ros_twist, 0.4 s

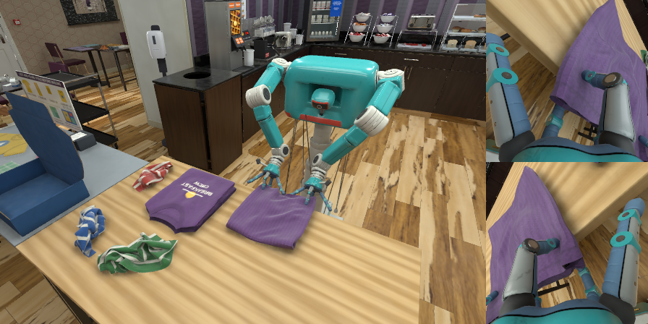R 516 -117 801, 82 1 -57, -57 1 -82, 35, tips 0 -24 123, 93 0 112, 0 25 123, -92 0 112. L 517 95 795, 82 1 -58, 58 0 82, 25, tips 0 37 123, 96 0 108, 0 -1 126, -94 0 110. Base. Camera 1387 291 1590, -72 -43 -55, -50 86 -2

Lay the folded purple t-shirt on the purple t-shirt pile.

right_twist: {linear: {x: 0.000, y: 0.000, z: 0.000}, angular: {x: 0.00, y: 0.00, z: 0.00}}
right_gripper: {position: 0.020}
right_thumb: {thumb_x: 0.000, thumb_y: 0.015, thumb_z: -0.001}
right_index: {index_x: 0.000, index_y: 0.000, index_z: 0.000}
right_middle: {middle_x: 0.000, middle_y: -0.014, middle_z: 0.000}
right_ring: {ring_x: 0.000, ring_y: 0.000, ring_z: 0.000}
left_twist: {linear: {x: 0.000, y: 0.000, z: 0.000}, angular: {x: 0.00, y: 0.00, z: 0.00}}
left_gripper: {position: 0.014}
left_thumb: {thumb_x: 0.000, thumb_y: -0.015, thumb_z: 0.001}
left_index: {index_x: 0.000, index_y: 0.000, index_z: 0.000}
left_middle: {middle_x: 0.000, middle_y: 0.000, middle_z: 0.000}
left_ring: {ring_x: 0.000, ring_y: 0.000, ring_z: 0.000}
cmd_vel: {linear: {x: 0.000, y: 0.000}, angular: {z: 0.000}}
